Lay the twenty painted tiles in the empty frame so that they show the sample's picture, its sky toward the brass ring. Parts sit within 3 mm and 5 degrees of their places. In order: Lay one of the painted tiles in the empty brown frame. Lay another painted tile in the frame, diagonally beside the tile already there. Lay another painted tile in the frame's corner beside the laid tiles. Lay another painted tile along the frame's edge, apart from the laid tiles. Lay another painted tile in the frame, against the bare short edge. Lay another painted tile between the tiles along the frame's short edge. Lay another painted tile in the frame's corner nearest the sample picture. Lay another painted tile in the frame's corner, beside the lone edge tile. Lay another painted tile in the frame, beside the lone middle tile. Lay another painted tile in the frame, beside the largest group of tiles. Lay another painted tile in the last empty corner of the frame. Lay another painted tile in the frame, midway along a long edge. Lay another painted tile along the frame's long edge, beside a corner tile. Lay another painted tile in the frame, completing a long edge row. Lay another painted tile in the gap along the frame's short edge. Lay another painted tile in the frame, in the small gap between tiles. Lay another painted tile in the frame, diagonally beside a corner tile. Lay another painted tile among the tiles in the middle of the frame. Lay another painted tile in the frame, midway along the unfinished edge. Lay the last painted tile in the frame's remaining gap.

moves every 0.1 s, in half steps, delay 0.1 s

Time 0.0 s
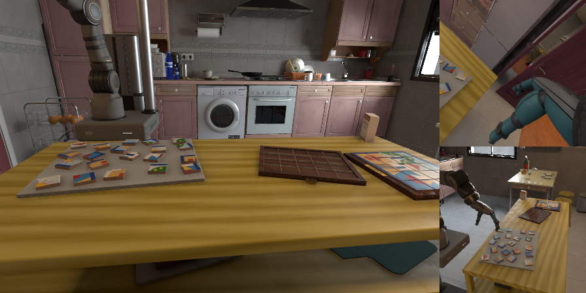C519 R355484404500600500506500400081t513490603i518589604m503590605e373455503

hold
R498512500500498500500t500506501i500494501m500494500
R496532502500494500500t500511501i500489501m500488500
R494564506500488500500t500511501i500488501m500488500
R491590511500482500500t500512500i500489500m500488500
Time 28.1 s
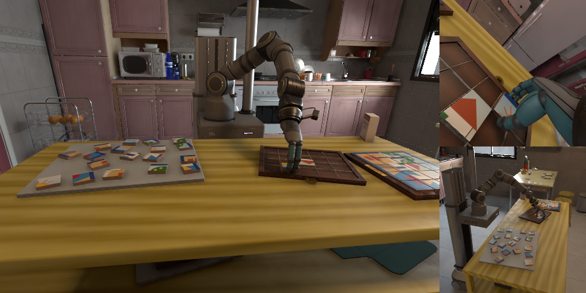C519 R548561393496600495484494401045t513509605i518567605m503567605e548483493

R500482500t500498500i500504500m500504500
R496468500
R478464504
R457466509
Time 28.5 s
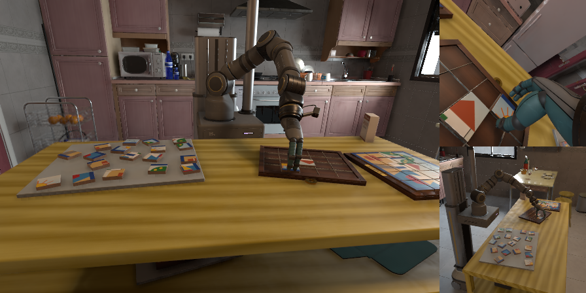C519 R548557394496600495484494401050t513508605i518570605m503571605e547480494

R425468516
R399468522
R379478523502500498500
R367490520
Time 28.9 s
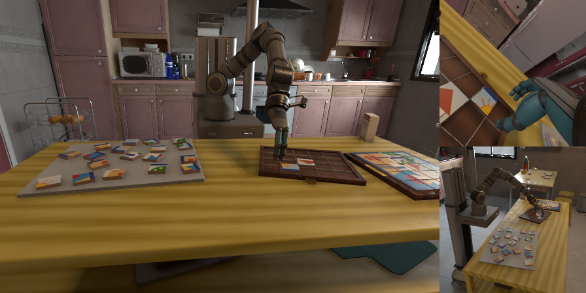C519 R532551397497600495484495401050t513508605i518571605m503571605e537470496

R362498511
R360500503502500500500
R359500499
R359498499502500498500
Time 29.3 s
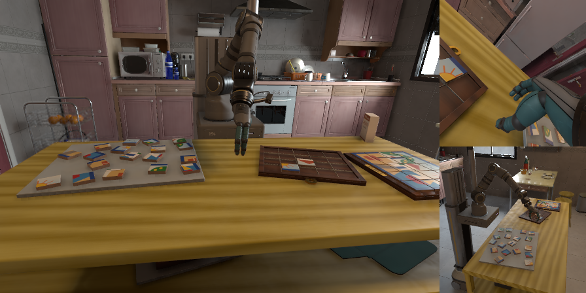C519 R510551398497600496484496401050t513508605i518571605m503571605e520463491

R360498505e409488485
R361498513
R361500523502500500500
R364500533
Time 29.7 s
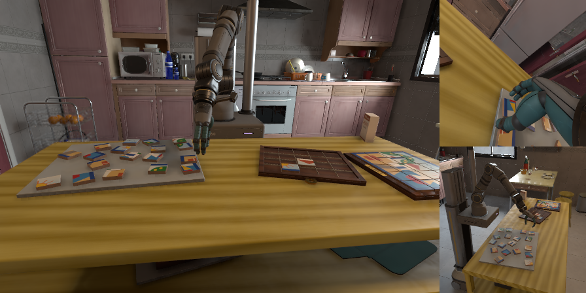C519 R482551400498600497484496401050t513508605i518571605m503571605e503461489

R365500543502500498500
R368500552
R372500560
R377500566502500500500
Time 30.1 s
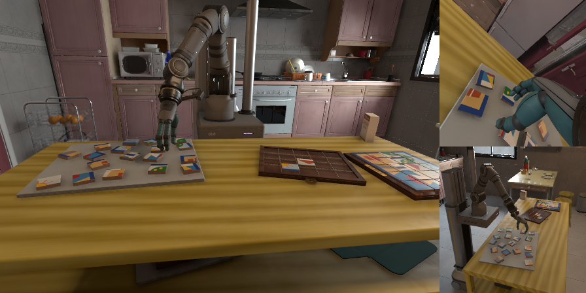C519 R460551407499600497484497401050t513508605i518571605m503571605e491461492

R377502566
R376504562502500500500
R386512551
R399520538
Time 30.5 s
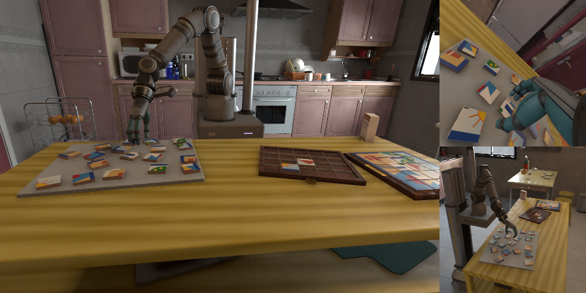C519 R435552419500600498485498401050t513508605i518571605m503571605e483462493

R424522524502500500500e464524477
R447520514
R472516506
R488514503
